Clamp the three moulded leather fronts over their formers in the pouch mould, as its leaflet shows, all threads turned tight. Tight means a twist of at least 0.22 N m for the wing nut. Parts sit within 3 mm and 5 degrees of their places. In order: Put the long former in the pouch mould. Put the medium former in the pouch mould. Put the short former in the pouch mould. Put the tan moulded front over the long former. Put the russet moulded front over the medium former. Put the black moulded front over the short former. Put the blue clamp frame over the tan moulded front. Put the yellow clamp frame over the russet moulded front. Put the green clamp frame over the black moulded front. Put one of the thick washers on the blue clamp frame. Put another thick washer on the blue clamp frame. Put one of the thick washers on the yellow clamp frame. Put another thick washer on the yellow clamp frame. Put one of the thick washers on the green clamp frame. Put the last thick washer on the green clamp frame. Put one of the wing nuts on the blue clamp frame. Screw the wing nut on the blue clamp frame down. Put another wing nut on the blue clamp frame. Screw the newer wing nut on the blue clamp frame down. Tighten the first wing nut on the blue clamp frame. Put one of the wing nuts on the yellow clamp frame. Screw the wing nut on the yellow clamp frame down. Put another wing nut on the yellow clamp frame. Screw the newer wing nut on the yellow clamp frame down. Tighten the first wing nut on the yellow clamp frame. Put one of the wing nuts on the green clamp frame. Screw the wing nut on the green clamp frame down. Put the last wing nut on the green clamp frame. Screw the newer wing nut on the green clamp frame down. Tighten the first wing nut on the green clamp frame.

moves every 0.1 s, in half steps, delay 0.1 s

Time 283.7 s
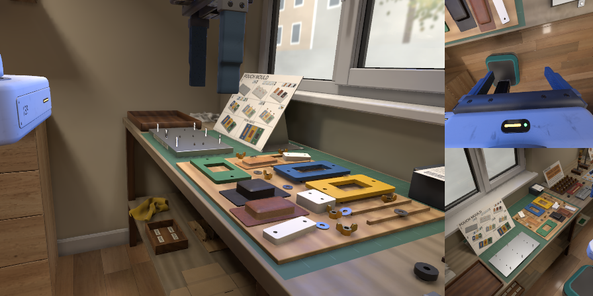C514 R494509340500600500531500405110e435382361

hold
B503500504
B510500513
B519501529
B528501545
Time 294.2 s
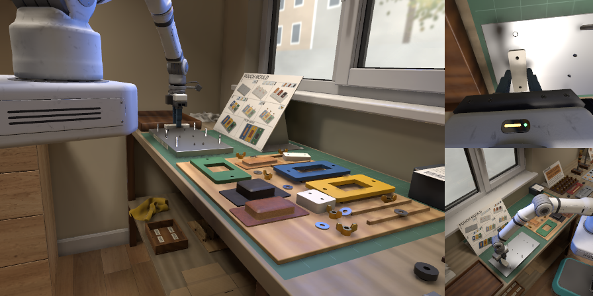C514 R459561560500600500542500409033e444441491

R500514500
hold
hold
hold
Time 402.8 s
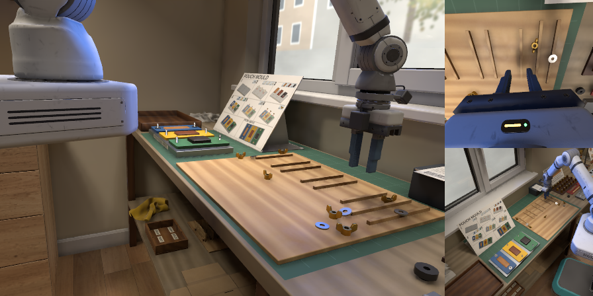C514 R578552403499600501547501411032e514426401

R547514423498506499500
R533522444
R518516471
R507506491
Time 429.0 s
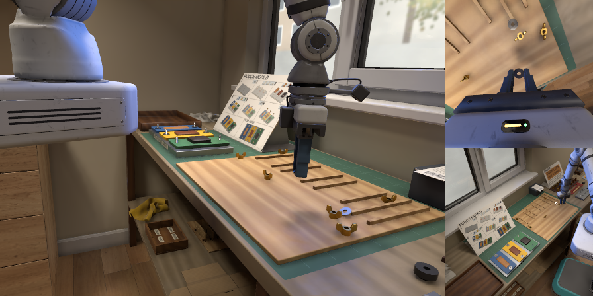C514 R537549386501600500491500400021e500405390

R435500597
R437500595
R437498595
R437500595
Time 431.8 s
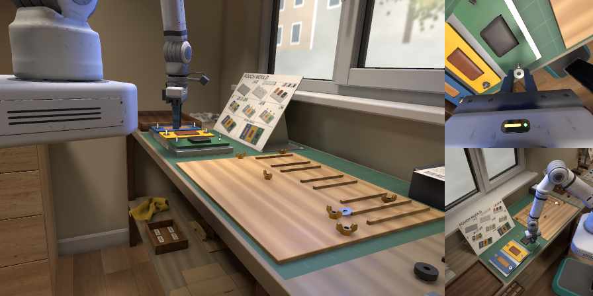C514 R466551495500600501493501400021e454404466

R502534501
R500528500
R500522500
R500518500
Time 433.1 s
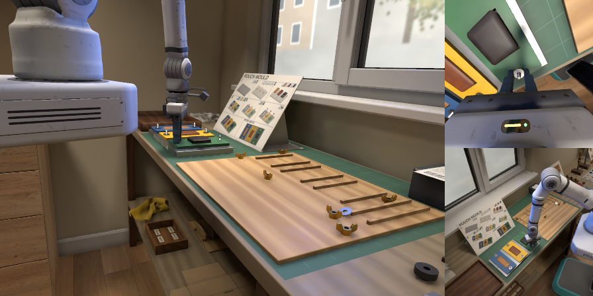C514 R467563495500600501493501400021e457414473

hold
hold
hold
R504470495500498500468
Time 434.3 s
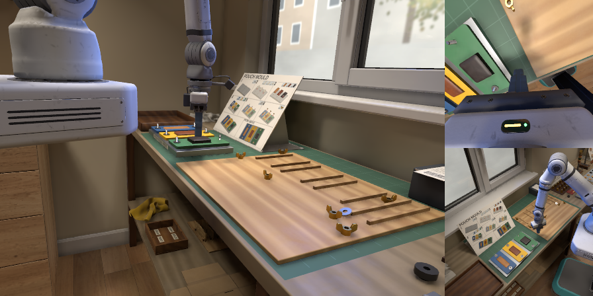C514 R487552472500600501504501400000e470403456

R575500416500490500500
R575500416500490500500
R575500416498488499500
R575500416498488499500
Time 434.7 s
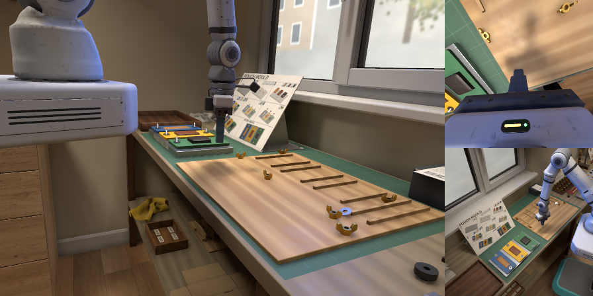C514 R502552454499600501512501401000e483403443

R574500418498490499500
R575500416498490499500
R575500416498488499500
R575500416498488499500
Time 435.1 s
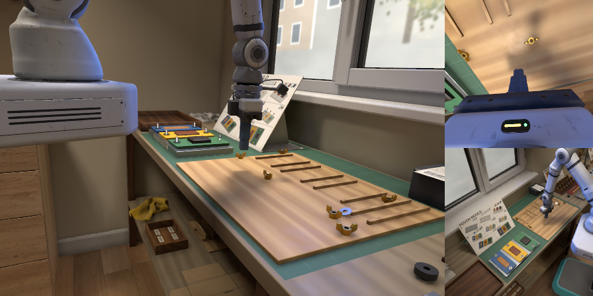C514 R517552437500600501520501402000e492404429

R574500418500490500500
R574498418500490500500
R575498416498490499500
R575500416498490499500
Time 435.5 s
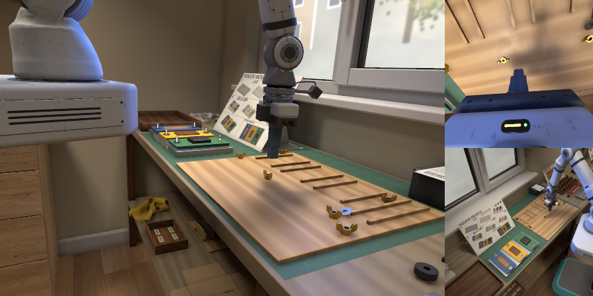C514 R533552420499600501527501404000e499406414

R574500418498490499500
R574500418498488499500
R572500417498488499500
R574504418500490500500
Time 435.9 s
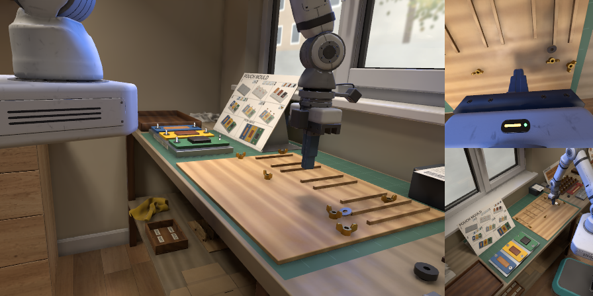C514 R548552402500600501535501406000e505410402

R570510423500490500500
R555520439498492499500
R537526458498494499500
R519520479
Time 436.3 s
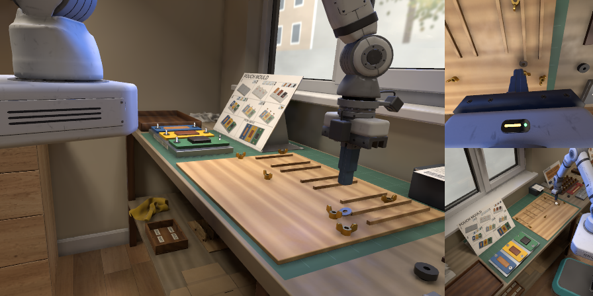C514 R560554388499600501541501409000e510418392

hold
hold
hold
R501512488
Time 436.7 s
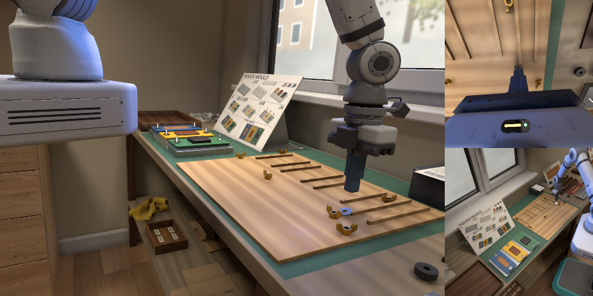C514 R562557386500600500542501409000e511421390

R506526476
R508532471
R508530473
R503524482
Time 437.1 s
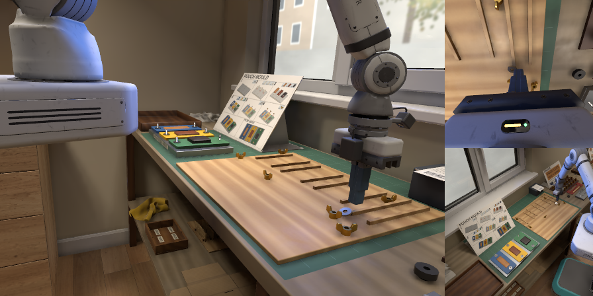C514 R564562381500600501542501409000e513424388

R501518493
R500516500
R499516502
R497510508
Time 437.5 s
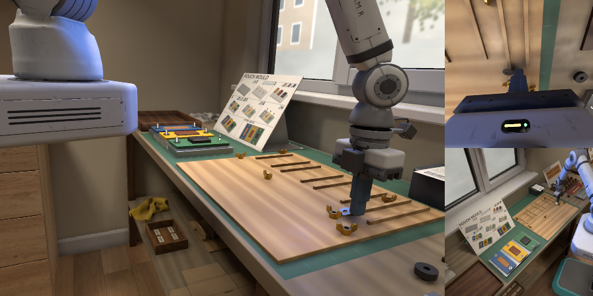C514 R564566380500600500542501409000e515428386

R495502514
R492498517
R493498515
R493500515
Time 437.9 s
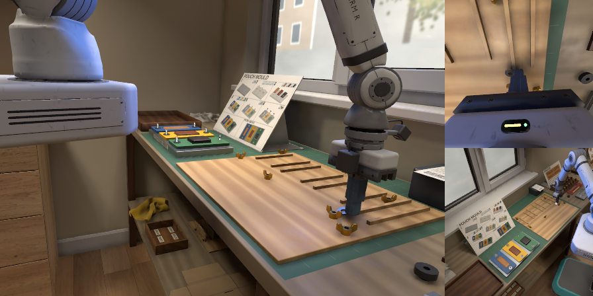C514 R563567382500600500542500409000e515428388

R492500517
R492500517
R493500515
R492500514
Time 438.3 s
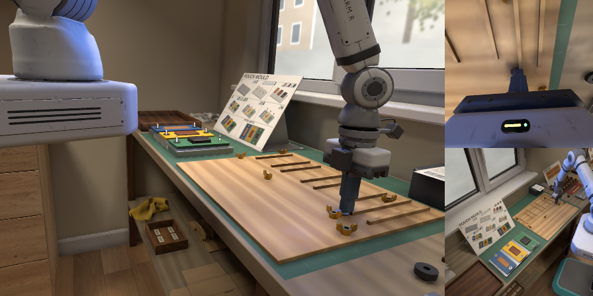C514 R561567386500600500542500409000e515428390

R492496514
R497484508
R500474500500500500515
R498472503
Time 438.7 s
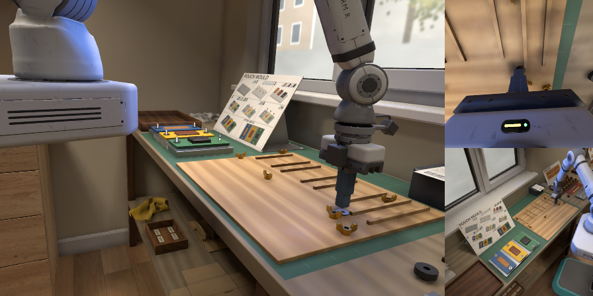C514 R560565388500600500542500409000e514426391

R493478512
R491482518
R491484518
R492484517
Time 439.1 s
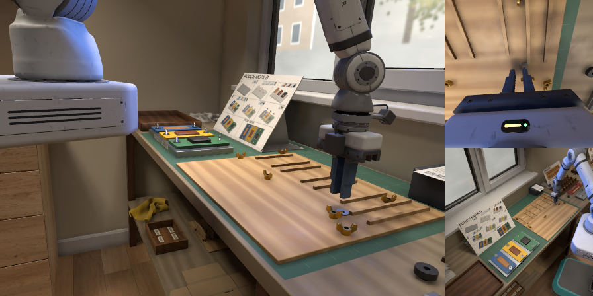C514 R559560390500600500542500409015e512422393

R492484517500500500517
hold
R498496503
R500500500
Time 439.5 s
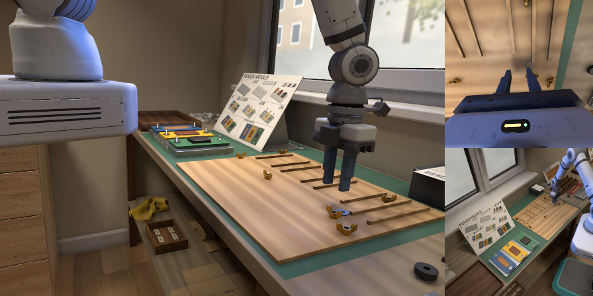C514 R558558393500600500542500409032e511419395

hold
hold
hold
R504516488500514500500
R510532477500528500500
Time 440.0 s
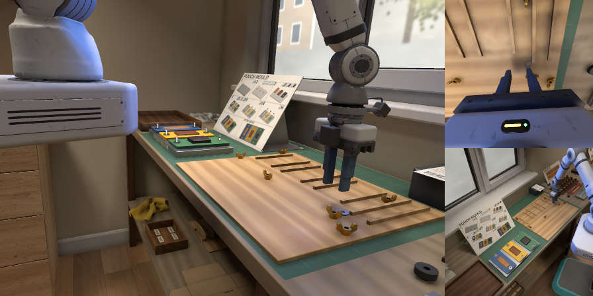C514 R558558393500600500541500409032e511419395

R515542471500536500500
R514540473500534500500
R506534482500522500500
R503528492
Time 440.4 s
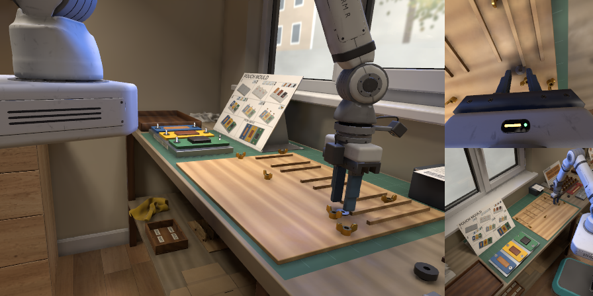C514 R560567387500600500519500402032e514426391

R500516500
hold
hold
R500500500500500500468
hold
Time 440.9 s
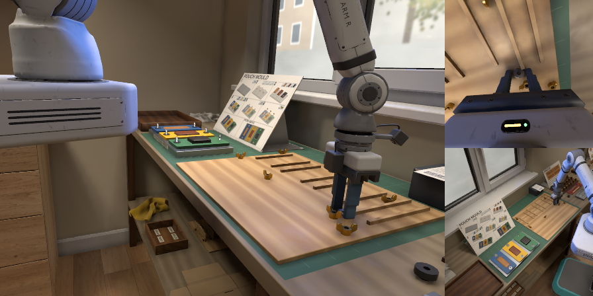C514 R560569387500600500517500401032e516429391

hold
hold
hold
hold
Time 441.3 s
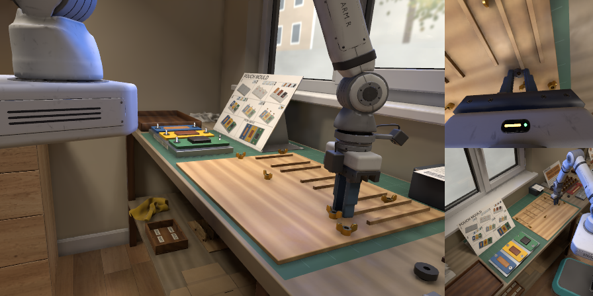C514 R560569387500600500517500401021e516429391

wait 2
R500470500
R499436504
R491414521
R477416543
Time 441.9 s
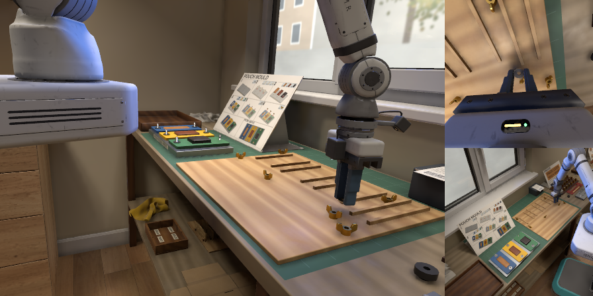C514 R560561388500600500517500401021e513424391

R466436567
R458462584
R455484594
R454494599
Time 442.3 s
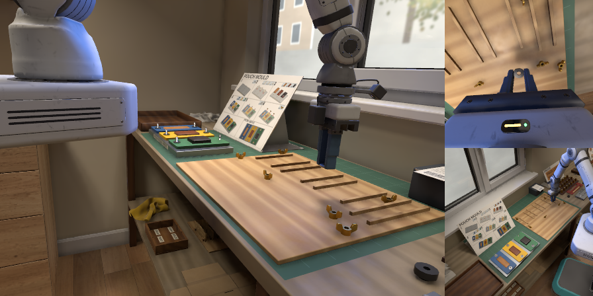C514 R553549403500600500517500401021e506411400

R451498599
R451498599
R453500597
R453500597
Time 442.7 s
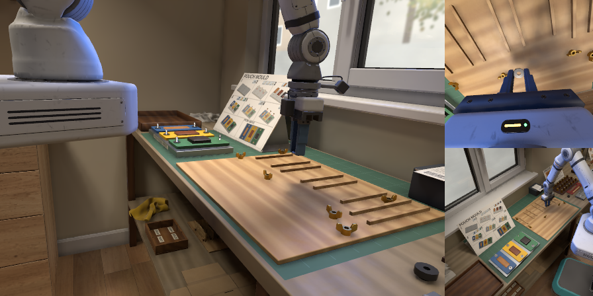C514 R543549423500600500517500401021e501408413

R453500597
R451500599
R451500599
R454500599
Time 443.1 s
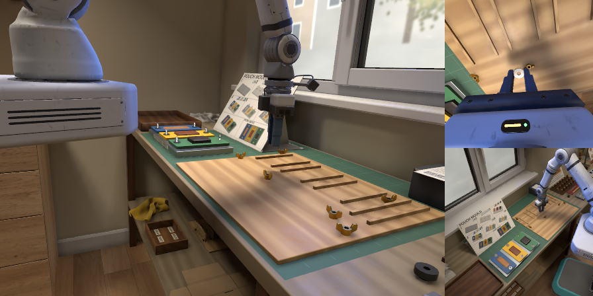C514 R535549441500600500517500401021e496407426

R453500597
R453500597
R453498597
R453498597
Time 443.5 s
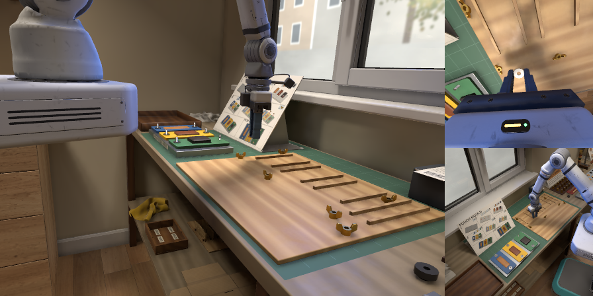C514 R524549465500600500517500401021e489407440

R451500599
R451500599
R453500597
R453500597
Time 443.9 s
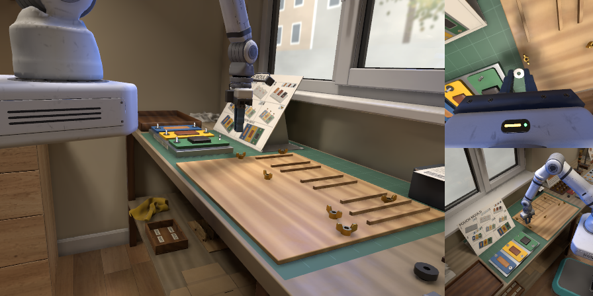C514 R514549485500600499517499401021e481409452

R453498597
R455500594
R460502578
R470504558
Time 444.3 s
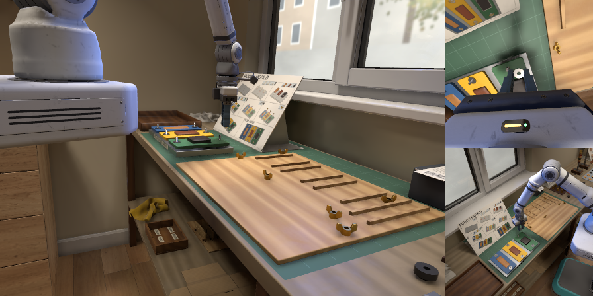C514 R504549505500600499517499401021e474413462

R484504531
hold
hold
R501498498
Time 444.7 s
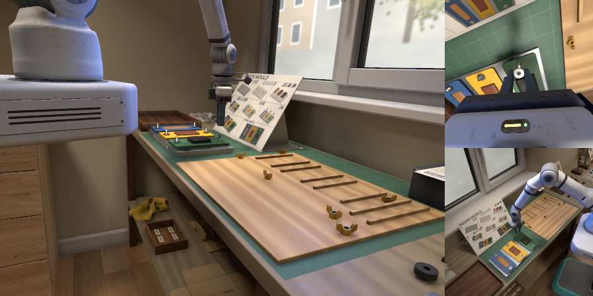C514 R502550511500600500517500401021e471415467

hold
hold
R500514500
R500530500
R500538500
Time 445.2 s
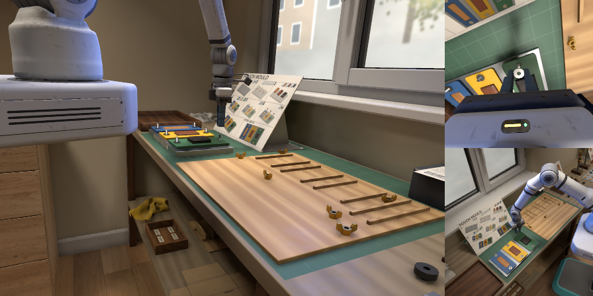C514 R502551511500600500517500401021e471416467

R500534500
R501528498
R501522498
R500518500
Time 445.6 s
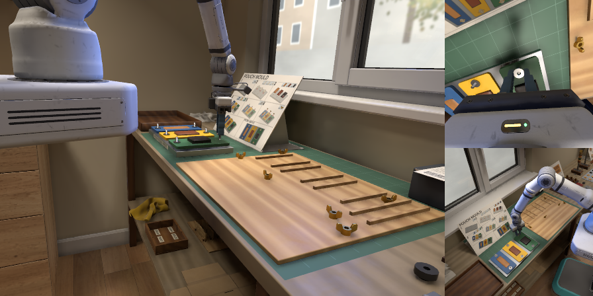C514 R502558511500600500517500401021e473421469

R500516500
R500516500
R500514500
R500510500
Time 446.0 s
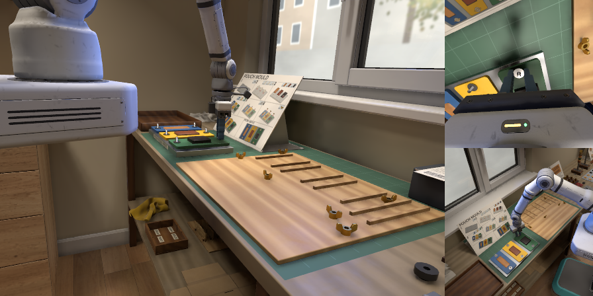C514 R502562511500600500517500401021e474424471

hold
hold
R498500499500500500511
hold
hold
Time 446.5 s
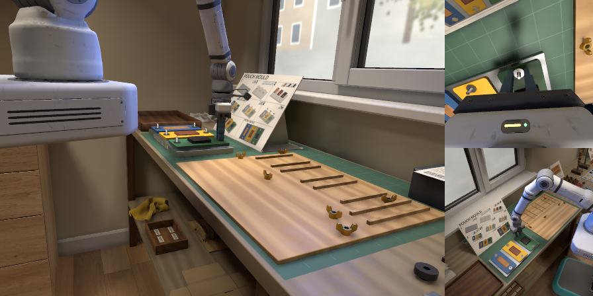C514 R502563511500600500517500401021e474425471

R500500500
hold
hold
R502470497500498500494
R506444489500494500500
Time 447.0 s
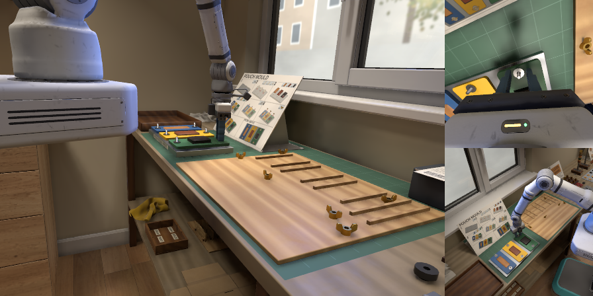C514 R502563511500600500517500401032e474425471

R519444459500484500500
R533464427500474500500
R545482409500470500500
R546494404500468500500
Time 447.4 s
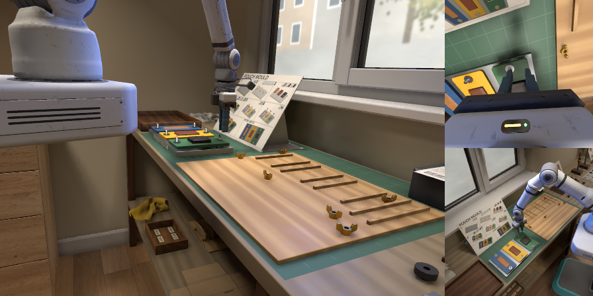C514 R506553503500600500528500404026e475416464

R545502406500468500500
R541510411500470500500
R533522432500478500500
R523530454498484499500
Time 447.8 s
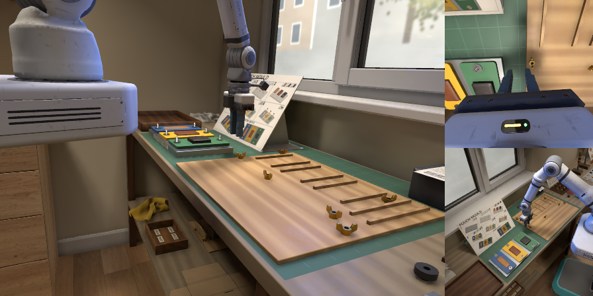C514 R514553486500600501546501411026e483412453

R510522477
hold
R498500499500500500500
hold
